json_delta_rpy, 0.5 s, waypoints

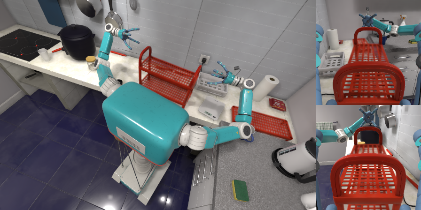R 512 -182 374, -10 99 0, 70 7 -71, 126, tips 0 -73 123, 73 0 123, 0 73 123, -73 0 123. L 450 431 406, 9 -100 0, -71 -7 70, 126, tips 0 73 123, 73 0 123, 0 -73 123, -73 0 123. Base. Camera -355 -247 971, 55 28 -79, 55 -83 9

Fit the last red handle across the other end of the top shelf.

{"done": true}
